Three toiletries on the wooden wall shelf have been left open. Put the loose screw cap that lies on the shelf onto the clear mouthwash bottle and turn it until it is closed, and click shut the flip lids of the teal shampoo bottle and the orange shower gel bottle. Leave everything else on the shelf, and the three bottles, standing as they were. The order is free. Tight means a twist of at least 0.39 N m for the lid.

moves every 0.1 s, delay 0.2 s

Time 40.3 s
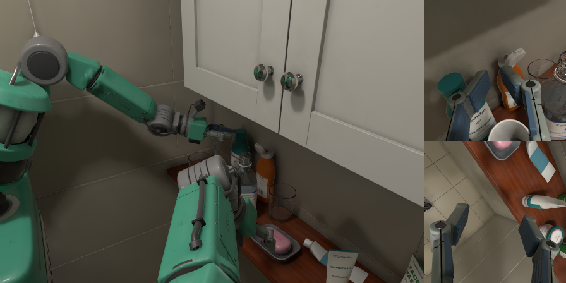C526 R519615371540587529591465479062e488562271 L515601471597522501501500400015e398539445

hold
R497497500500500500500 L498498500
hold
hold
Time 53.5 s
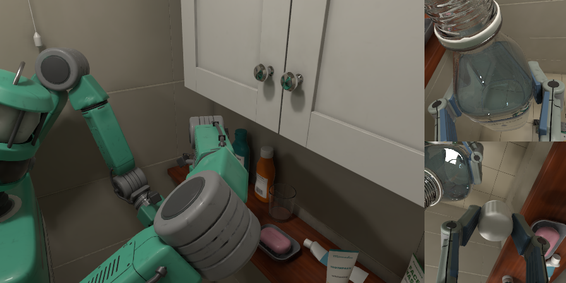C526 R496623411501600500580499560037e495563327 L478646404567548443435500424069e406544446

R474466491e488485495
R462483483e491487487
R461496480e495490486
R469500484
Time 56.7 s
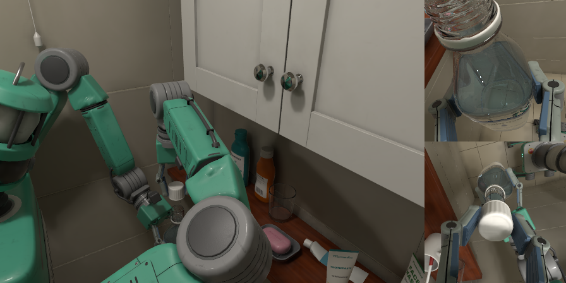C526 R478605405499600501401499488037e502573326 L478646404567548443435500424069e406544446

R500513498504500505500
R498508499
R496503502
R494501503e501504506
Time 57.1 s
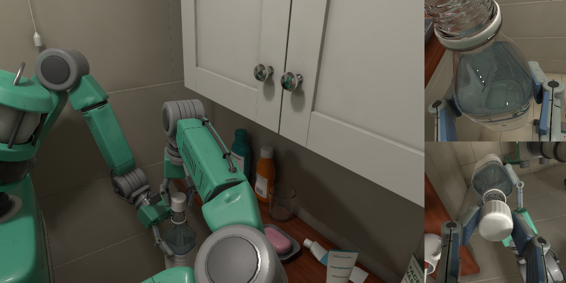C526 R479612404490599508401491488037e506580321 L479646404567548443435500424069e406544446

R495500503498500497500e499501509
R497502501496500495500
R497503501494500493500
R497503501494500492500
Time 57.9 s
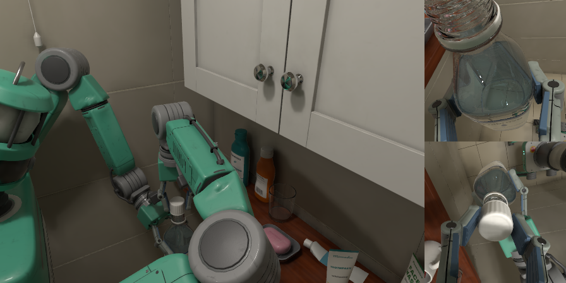C526 R478616405500600501401500488037e504578327 L478646404567548443435500424069e406544446

hold
hold
R498502500
R498507500
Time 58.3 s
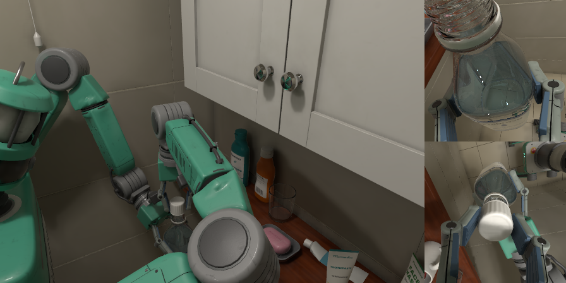C526 R478616405500600500401500488037e504578327 L478646404567548443435500424069e406544446

R498510499
R498509499500502500500
R499505500500511500500
R499501500500522500500e499498501
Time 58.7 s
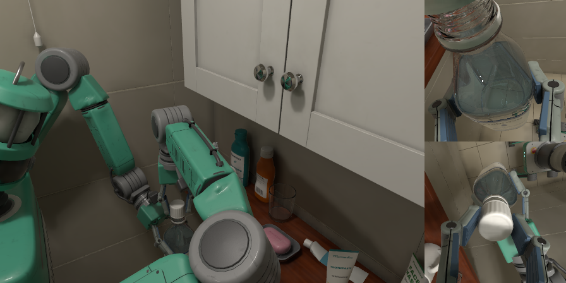C526 R478619405500600500401500488037e505579326 L478646404567548443435500424069e406544446

R499498500500537499500
R498499500500549499500e495489497 L498497500500500499500
R498499499500555499500
R498499499500556500500e493486497
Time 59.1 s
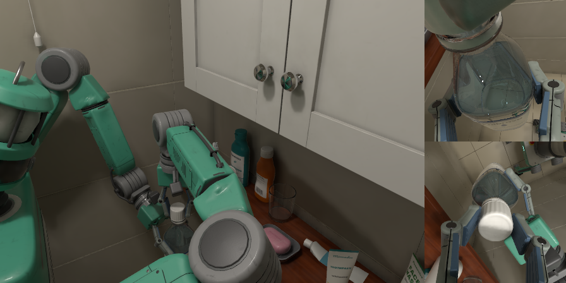C526 R478620405500600500402500518037e504577326 L479646404567548443435500424069e406544446

R499498499500556500500
R499498499500556500500e491485498 L498497500
R498498499499555500500
R498499500499555500500e490485500
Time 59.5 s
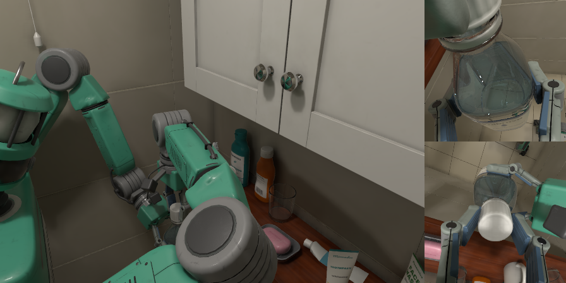C526 R478620405500600500443500582037e501571324 L478646404567547443435500424069e406544446

R498498500499556500500
R498499499499556500500e488485500
R498498499500556499500
R498498499500555499500e487484500
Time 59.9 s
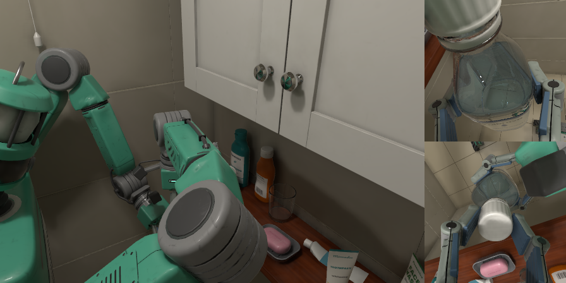C526 R478621405500600500517501598037e496563323 L478646404567547443435500424069e406544446

R498498499499556500500
R498499500500556500500
R498499500500556500500e482484502
R497498500499556500500
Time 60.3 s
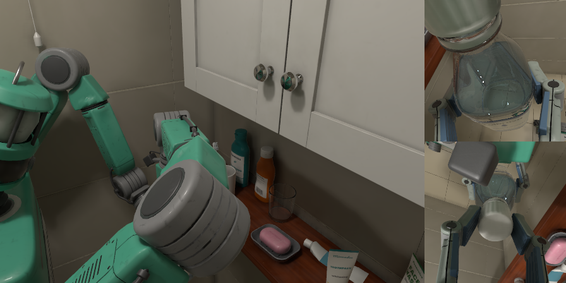C526 R478621405500600500582500557037e490556322 L478646404567547443435500424069e406544446

R497498499500556500500
R497498499500556500500e479483504
R498498500500555500500
R498498500500555500500e477485507
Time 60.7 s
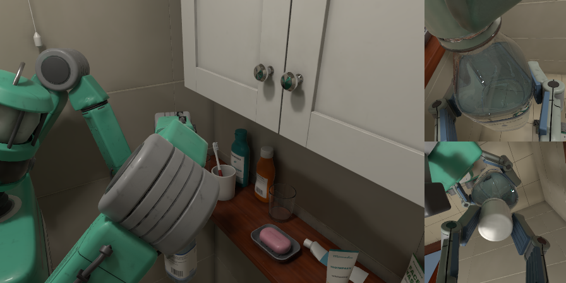C526 R478621405500600499600500492037e481548322 L478646404567547443435500424069e406544446

R498498500500556500500
R497498500500556500500e473486508
R497498500500556500500
R498498500500552499500e473490510
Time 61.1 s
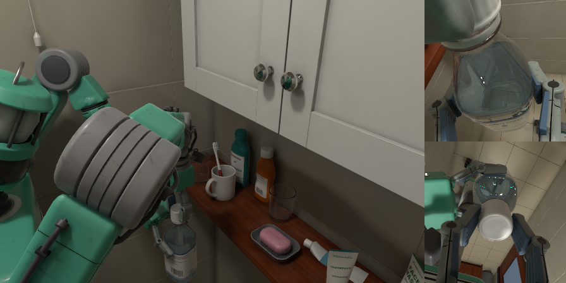C526 R478621405499600500557500418037e471541324 L478646404567547443435500424069e406544446

R499498500500535499500
hold
R500497500500505500500 L499499500
L499498499
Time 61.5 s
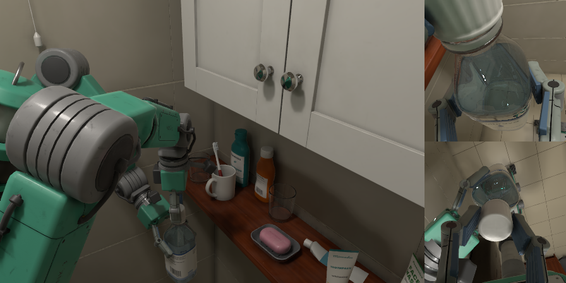C526 R477621405500600500495500400037e460536327 L478646404566547442434500425069e406544447

R499497499 L498498499
R498497499501502500525
hold
hold
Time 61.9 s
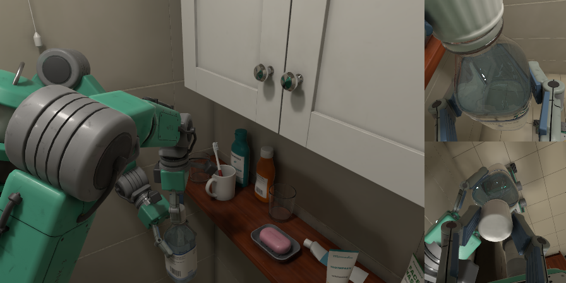C526 R478621405500600500493500400036e460536328 L478646404566547441434500425069e406544448

hold
L499498500
hold
hold
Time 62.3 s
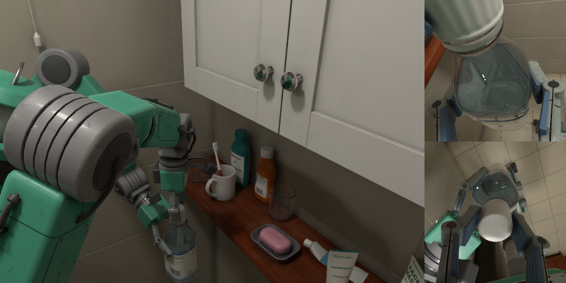C526 R477621405500600500493500400036e460536327 L478646404566547442434500425069e406544447

hold
hold
hold
R499497499
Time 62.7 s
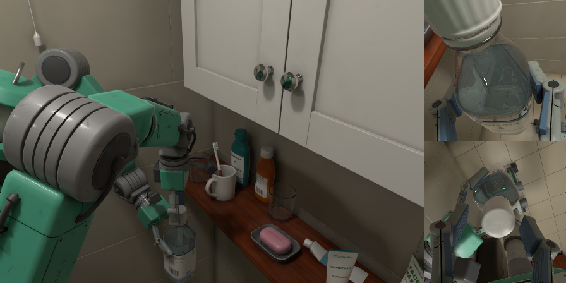C526 R478621405500600500491500400062e460536327 L478646405567547442435500424069e406544447

R499488499
R500478497500500499500
R505474488503500496500
R512477477506500493500e497491467
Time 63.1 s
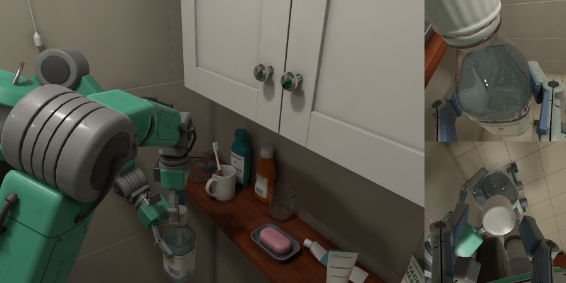C526 R478619405500600500491500400062e460536327 L478646405567547443435500424069e406544446

R520487466509500490500e508495452
R525496460511500488500e519503442
R527502457511500487500e524511437
R527502458511500486500e525517436
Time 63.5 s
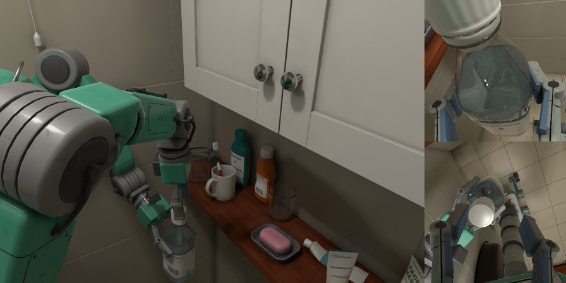C526 R482611397508599508491508401062e458533314 L478646405567547443435500424069e406544446

R526501459511500486500e525523437
R524500461511500487500e524529439 L498496501500499500500
R520501467509500489500e520530449 L499491510500495500500
R515500476506500491500e515526462 L501484522500490500500
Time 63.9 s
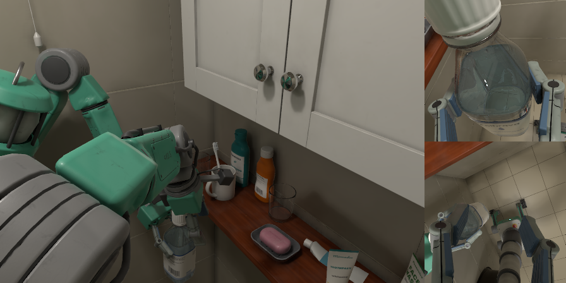C526 R494612380527593524495526404062e468539286 L478646404567547443435500424069e406544446

R507499488503500495500e509516481 L503476534500485499500
Re504506495 L503472541500482499500
L503469544499481499500
L504469544499480500500
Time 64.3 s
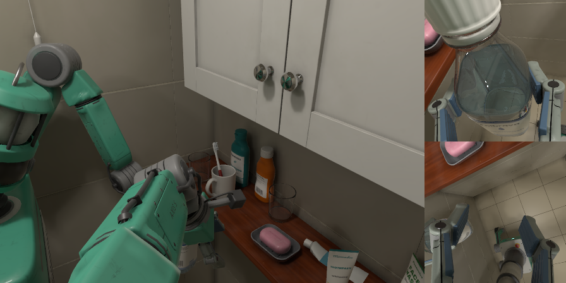C526 R501613369537587533499536407062e473549269 L480641411574547452445500416069e401540446

L506470543500480500500
L511472540500481500500
L522479533500484500500
L534486526500486499500
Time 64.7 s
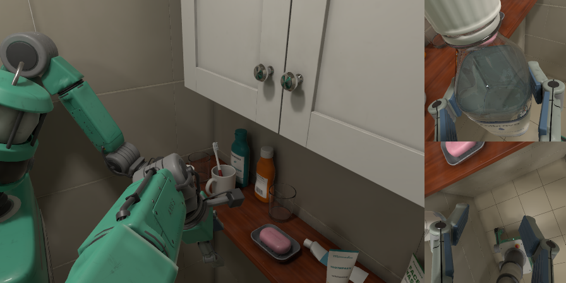C526 R501613370538587533499536407062e473549270 L482630430584547473470500405069e389534443

L542493518501489499500
L545497513501491500500
L545499511500493500500
L544499511500493500500
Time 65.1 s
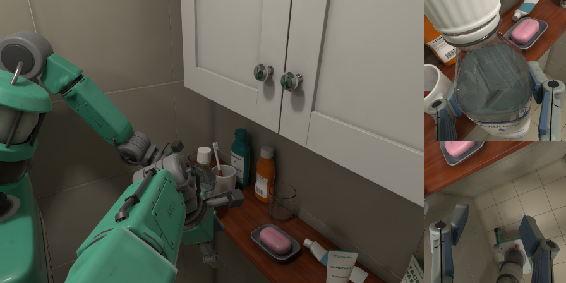C526 R501613370538587533498536407062e473550269 L495624441588546491490500401069e392535437

L543499512500493499500
L541499511500494499500
L528505507500496500500
L514510503500497500500
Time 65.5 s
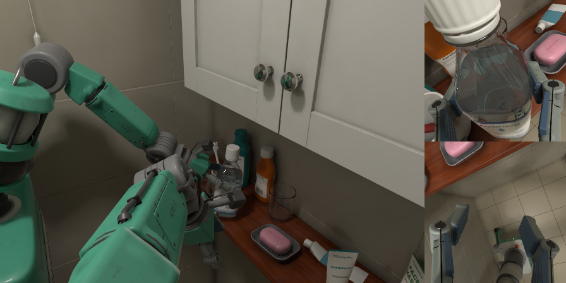C526 R501613369537587533498536407062e473549269 L514625445588547500500500400069e404541433

L503513501e516512498
L499511499e512509502
Le508506504
L497501500
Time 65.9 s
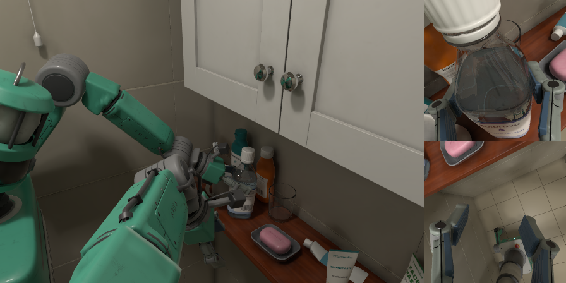C526 R501613370537587533498536407062e473549269 L523629448588547504505500400069e412547431

hold
hold
hold
hold
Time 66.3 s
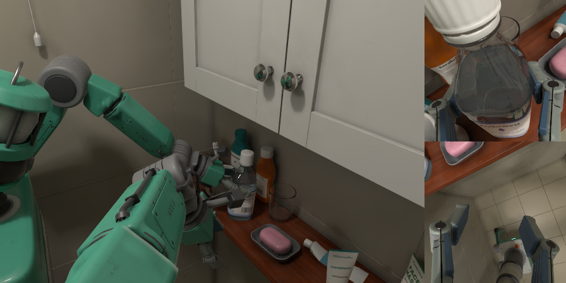C526 R501613369538587533499536407062e473549269 L523630447589546504504500400069e413548432

hold
R499499502
hold
hold
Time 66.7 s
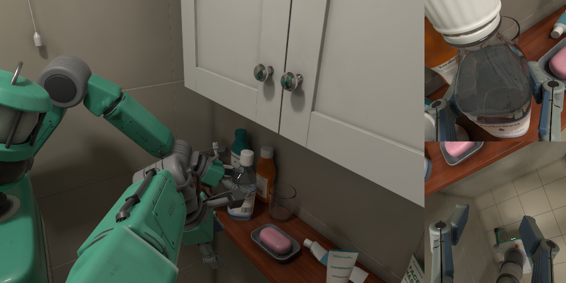C526 R501613369537587533498536407062e473549269 L523630447589546504504500400069e413548432

hold
L499502500500500500533
hold
hold
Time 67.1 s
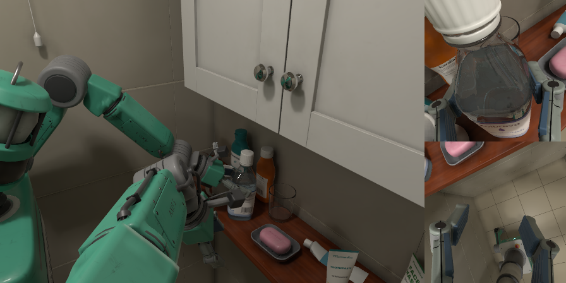C526 R501613370537587533498536407062e474549270 L523630447589546504504500400069e413548432

hold
L500502501
hold
hold
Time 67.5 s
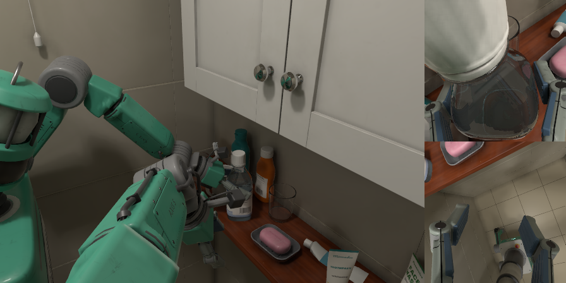C526 R501613370537587533498536407062e474549270 L523631447589546504504500400096e414548432

hold
L491494500
L480488499500501499500
L466480499500502496500
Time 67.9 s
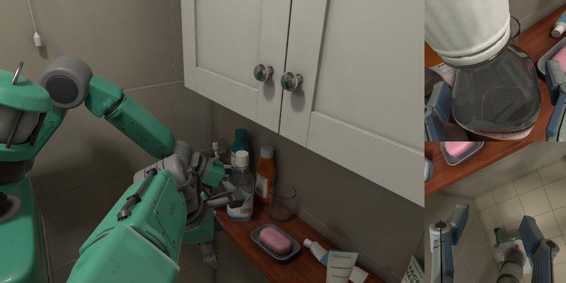C526 R501613370537587533498536407062e473549270 L523631447589546504504500400102e414548432

L455474500500503492500
L451470501500504488500
L452469501500505484500e469482508
L458473501500505483500e475487512
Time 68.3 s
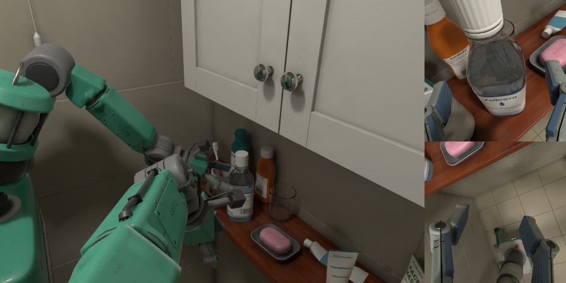C526 R501613370537587533498536407062e474549270 L509623447592539501502500400102e404541431

L465478502500505485500e481492513
L477484501500504490500e489496510
L489491500500502495500
hold
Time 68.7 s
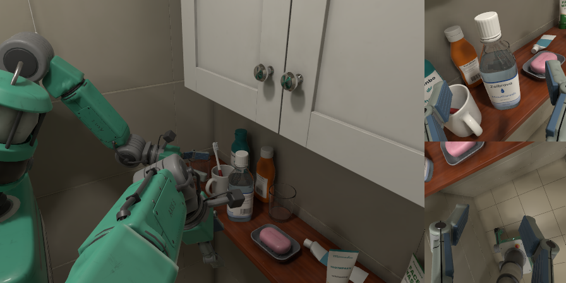C526 R501613370537587533499536407062e474549270 L493613448598519495495500400102e393535435

L499499500
hold
hold
hold
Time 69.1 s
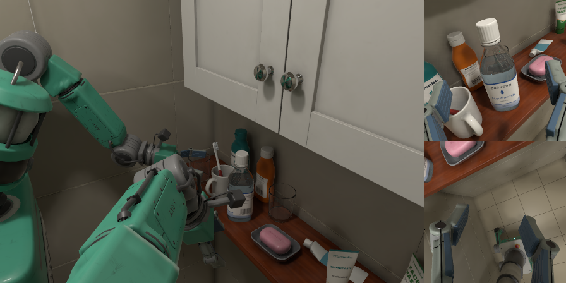C526 R501613370537587533498536407062e474549270 L492612447598517494494500400102e391534436

L497498503
hold
hold
hold
hold
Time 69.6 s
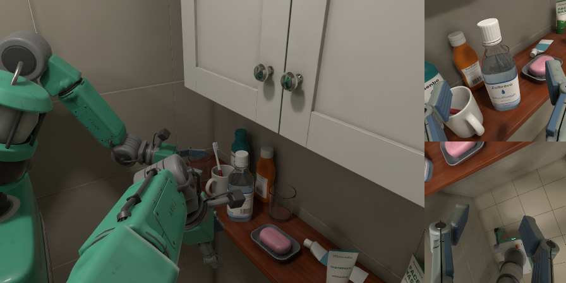C526 R501613370537587533498536407062e474549270 L492612448598517494494500400102e391534436

hold
hold
hold
hold
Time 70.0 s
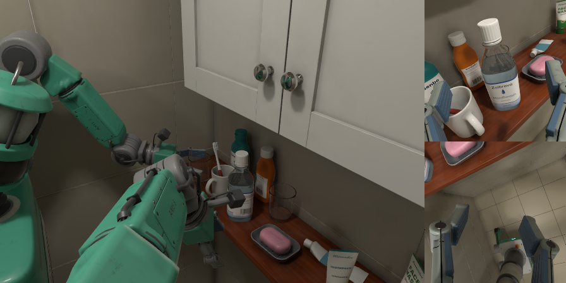C526 R501613370537587533498536407062e474549270 L492612448598517494494500400102e391534436

hold
hold
hold
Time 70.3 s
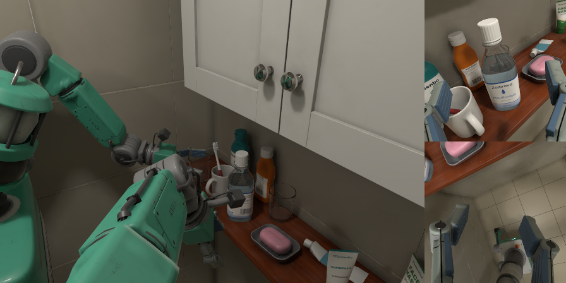C526 R501613370537587533498536407062e474549270 L492612448598517494494500400102e391534436

hold
hold
hold
hold
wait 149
done
